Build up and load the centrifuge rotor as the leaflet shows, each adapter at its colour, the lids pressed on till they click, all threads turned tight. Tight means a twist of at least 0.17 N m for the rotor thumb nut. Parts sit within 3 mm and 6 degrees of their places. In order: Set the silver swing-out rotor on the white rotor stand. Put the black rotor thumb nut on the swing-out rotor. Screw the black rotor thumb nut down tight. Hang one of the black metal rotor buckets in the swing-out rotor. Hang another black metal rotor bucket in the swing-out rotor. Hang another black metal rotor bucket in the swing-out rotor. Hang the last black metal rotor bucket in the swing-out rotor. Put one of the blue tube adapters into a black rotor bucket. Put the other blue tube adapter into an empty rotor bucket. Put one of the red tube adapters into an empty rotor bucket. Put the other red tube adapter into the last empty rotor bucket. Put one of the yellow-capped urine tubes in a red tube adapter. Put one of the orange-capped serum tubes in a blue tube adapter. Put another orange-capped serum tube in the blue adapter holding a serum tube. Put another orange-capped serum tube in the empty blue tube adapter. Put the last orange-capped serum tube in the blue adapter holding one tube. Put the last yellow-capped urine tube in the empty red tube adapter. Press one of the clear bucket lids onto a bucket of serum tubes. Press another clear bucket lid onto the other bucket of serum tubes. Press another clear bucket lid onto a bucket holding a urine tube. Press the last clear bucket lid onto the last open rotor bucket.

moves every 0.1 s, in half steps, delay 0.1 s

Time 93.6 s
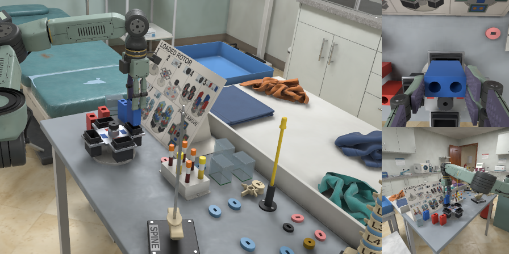C529 R475650564499600500554500416047e390604541

R500540500
R500548500
R500554500
R500556500
R500544500
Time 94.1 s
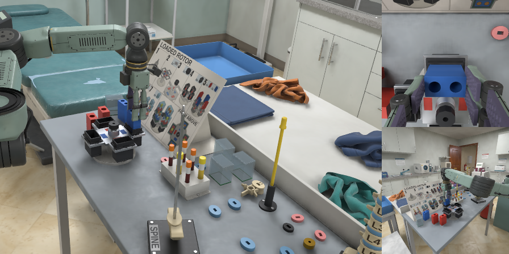C529 R476661564499600500553500415047e389609542

R500532500
R500516500
hold
hold
R500502500500500500512
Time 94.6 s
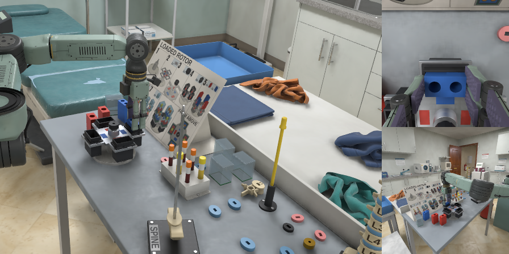C529 R476667564499600500553500415047e389612543

hold
hold
hold
hold
hold
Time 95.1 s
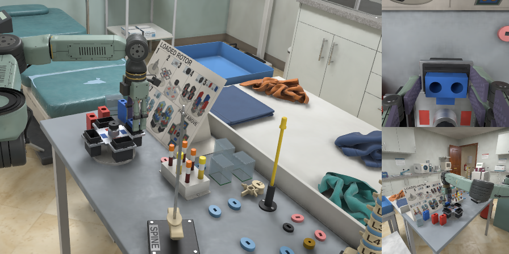C529 R476668564499600500553500415059e388612543

R500492500
R500480500
R498468505500508500489
R497462514500520500500
R493468525500532500500
R491478536500538500500
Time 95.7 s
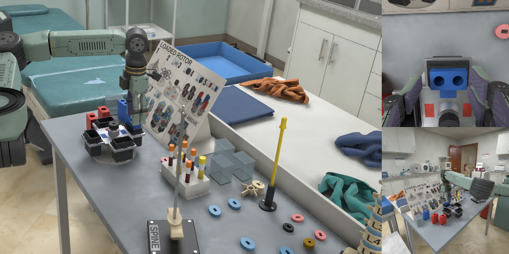C529 R475662566499600500548500412055e389610543

R487488544500540500500
R488494546500540500500
R486498546500540500500
R488500546500540500500
R488504546500538500500
